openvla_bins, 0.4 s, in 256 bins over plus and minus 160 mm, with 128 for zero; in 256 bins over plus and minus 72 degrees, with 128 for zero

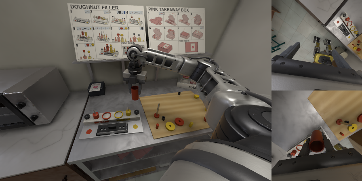R -3 7 508, 0 81 59, 96 16 -22, 41. L -335 1 27, 0 81 59, 79 -36 49, 110. Base. Head -38 36. Camera 485, 0 -81 -59

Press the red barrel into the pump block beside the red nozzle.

71 149 117 128 114 119 71 128 128 128 128 128 128 255 128 128 128 128 128
